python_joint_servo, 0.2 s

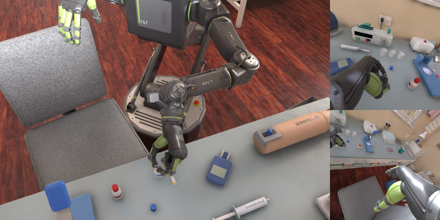R joints 123 14 -76 77 -97 102 -119, 493 -19 273, 0 0 -100, 100 0 0, 96, tips 15 -12 123, 21 106 124, 4 106 125, -13 107 122, -28 104 102. L joints 81 43 -72 79 32 -68 123, 720 303 52, 68 -31 -66, -42 -91 0, 0, tips 17 -35 106, 19 -55 108, 6 -43 65, -10 -40 59, -21 -40 53. Torso joints 174. Camera 1031 474 720, -59 -27 -76, -41 91 -1
right.servo_j([2.152, 0.245, -1.320, 1.338, -1.688, 1.786, -2.069])
right.gripper.move(0.096)
right.move_thumb(0.015, -0.012, 0.123)
right.move_index(0.021, 0.106, 0.124)
right.move_middle(0.004, 0.106, 0.125)
right.move_ring(-0.013, 0.107, 0.122)
right.move_little(-0.028, 0.104, 0.102)
left.servo_j([1.420, 0.743, -1.258, 1.381, 0.563, -1.184, 2.143])
left.gripper.move(0.000)
left.move_thumb(0.017, -0.035, 0.106)
left.move_index(0.019, -0.055, 0.108)
left.move_middle(0.006, -0.043, 0.065)
left.move_ring(-0.010, -0.040, 0.059)
left.move_little(-0.021, -0.040, 0.053)
torso.move(0.174)

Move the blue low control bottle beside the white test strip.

right.servo_j([2.153, 0.244, -1.319, 1.336, -1.688, 1.786, -2.071])
left.servo_j([1.412, 0.792, -1.260, 1.547, 0.551, -1.282, 2.214])
left.move_thumb(0.017, -0.038, 0.105)
left.move_index(0.020, -0.050, 0.105)
left.move_middle(0.006, -0.045, 0.063)
left.move_ring(-0.010, -0.041, 0.058)
left.move_little(-0.021, -0.040, 0.052)
